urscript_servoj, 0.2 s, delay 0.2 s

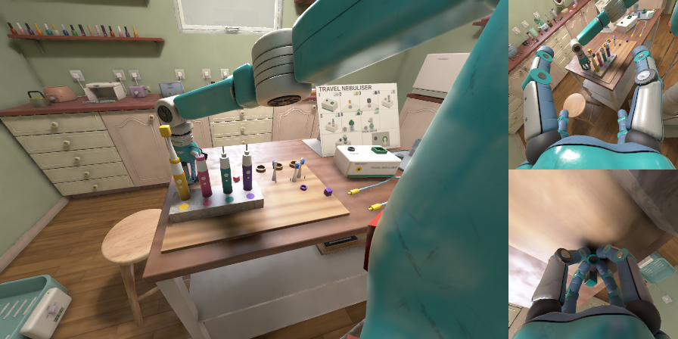R joints 60 26 -59 39 68 -74 -26, 580 -271 25, 0 -1 -100, 68 73 -1, 17, tips 0 -15 124, 15 0 124, 0 15 124, -16 0 124. L joints 33 50 -1 121 -73 74 -89, 398 173 420, 14 -91 -40, -86 -31 40, 126, tips 0 73 123, 73 0 123, 0 -73 123, -73 0 123. Torso joints 535. Base. Head -49 33. Camera 135 -67 349, 55 -63 -55, -75 -66 0
servoj([1.0407, 0.4534, -1.0378, 0.6765, 1.1897, -1.2924, -0.4506]) # right
rq_move(221) # right
set_thumb([0.000, -0.015, 0.124]) # right
set_index([0.015, 0.000, 0.124]) # right
set_middle([0.000, 0.015, 0.124]) # right
set_ring([-0.016, 0.000, 0.124]) # right
servoj([0.5847, 0.8687, -0.0261, 2.1058, -1.2682, 1.3001, -1.5574]) # left
rq_move(0) # left
set_thumb([0.000, 0.073, 0.123]) # left
set_index([0.073, 0.000, 0.123]) # left
set_middle([0.000, -0.073, 0.123]) # left
set_ring([-0.073, 0.000, 0.123]) # left
set_torso([0.535])
set_base([0.000, 0.000, 0.0000])
set_head([-0.8538, 0.5770])

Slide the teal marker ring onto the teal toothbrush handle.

servoj([1.0386, 0.4510, -1.0369, 0.6709, 1.1930, -1.2909, -0.4595]) # right
rq_move(255) # right
set_thumb([0.000, 0.004, 0.112]) # right
set_index([-0.011, 0.000, 0.106]) # right
set_middle([0.000, -0.012, 0.106]) # right
set_ring([0.010, 0.000, 0.107]) # right
set_base([0.000, 0.000, -0.0004])
set_head([-0.8510, 0.5759])
